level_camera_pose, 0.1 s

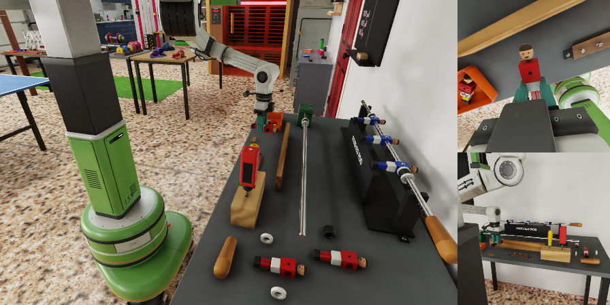R 147 458 1020, 0 100 0, -44 0 -90, 26. Base. Camera 1366, 0 50 86, 100 0 0
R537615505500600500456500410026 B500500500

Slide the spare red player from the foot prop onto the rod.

R538609496499600500456500410020
